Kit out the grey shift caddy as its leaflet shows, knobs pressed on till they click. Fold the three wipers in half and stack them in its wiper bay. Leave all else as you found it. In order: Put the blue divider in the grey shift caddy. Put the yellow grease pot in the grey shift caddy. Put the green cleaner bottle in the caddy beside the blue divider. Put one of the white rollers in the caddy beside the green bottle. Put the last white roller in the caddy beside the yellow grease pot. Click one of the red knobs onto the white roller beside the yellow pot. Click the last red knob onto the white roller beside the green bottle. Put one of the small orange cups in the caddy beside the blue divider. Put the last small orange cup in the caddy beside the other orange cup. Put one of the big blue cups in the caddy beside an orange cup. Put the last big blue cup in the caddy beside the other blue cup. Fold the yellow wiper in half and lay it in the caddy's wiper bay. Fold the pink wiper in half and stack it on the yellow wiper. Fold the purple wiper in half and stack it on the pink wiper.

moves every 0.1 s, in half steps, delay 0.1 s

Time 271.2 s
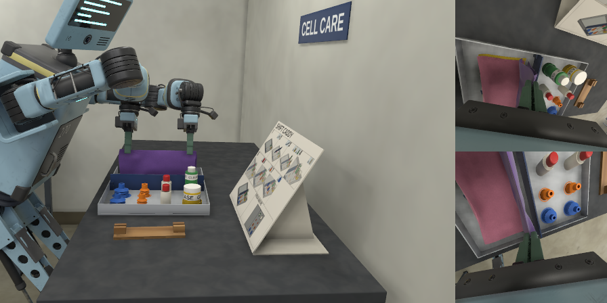C513 R422586593502596471511471405003e431512535 L473585600504595470511470405003e430547678

R497512523496500500500 L497514523494500501500
R496514521494500501500 L496514521495502498500
R497514523493500499500 L497514523495500498500
R497514523495500498500 L497514523494500501500
R496514521496500500500 L497514523494500501500
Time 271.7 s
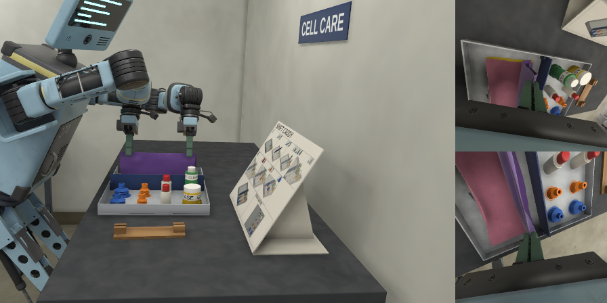C513 R421590600503594465510465407003e433514546 L473588606505594465510465407003e429551688

R496514521494500501500 L498514521493500499500
R498516521493500499500 L498516521493500499500
R498516521493500499500 L498518521494500501500
R498516521493500499500 L498516521493500499500
R497518519493500499500 L497516519493500499500
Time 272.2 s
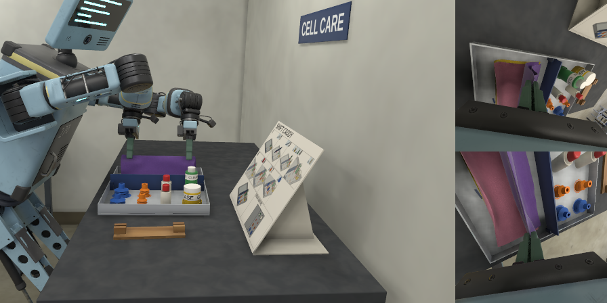C513 R420594606503591460510459409003e434517556 L472593612505591459510459409003e427556696

R497518519493500499500 L497518519493500499500
R497518519493500499500 L497518519493500499500
R497518519493500499500 L497520519493500499500
R497518519493500499500 L497518519491500500500
R497518519493500499500 L498518521491500500500
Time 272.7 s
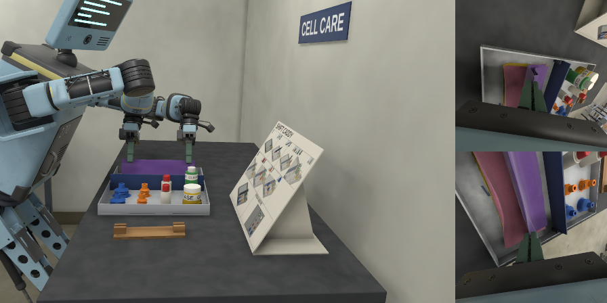C513 R420599611504588453510453412003e434520567 L471598617507588453510453412003e424561704

R497520519493500499500 L497518519493502499500
R497520519493500499500 L499520518493500499500
R497518517493500499500 L498520516491500500500
R498518516493500499500e492512532 L498518516491500500500
R499516513494500501500e491508530 L499516513493500499500
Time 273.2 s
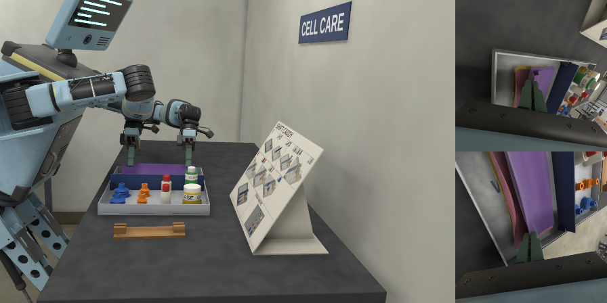C513 R419605616505585447509447416003e432525576 L471603622507584447509446416003e420567710

R499514512496500500500 L499514512496500500500
R498512510496500500500 L498514510496500500500
R499508507 L501506506
R500506504497500499500e501516506 L499506503
R501504502e503516501 L501504502
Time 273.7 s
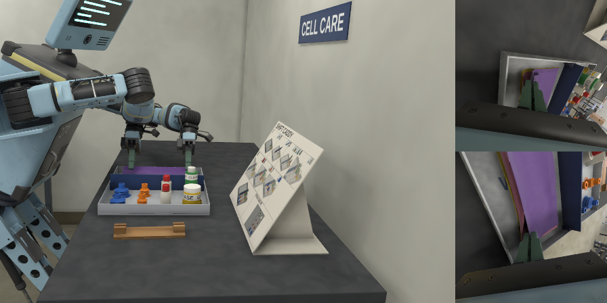C513 R419608618505582444509443418003e431527582 L471606625507582443509443418003e417570714

Re502508499
L500500500498500501500
hold
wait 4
R499500498 L499500498
hold
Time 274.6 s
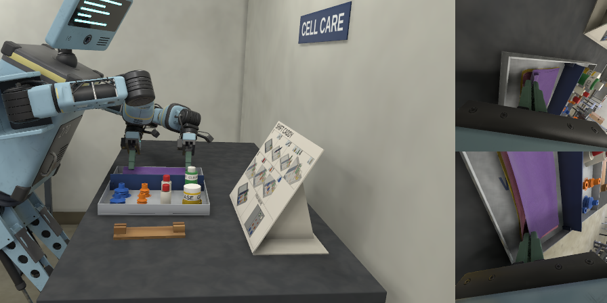C513 R419608618505582443509443418003e431529582 L471606625507582443509442419003e416570714

hold
hold
R500500500500500500513 L500500500500500500513
hold
hold
hold
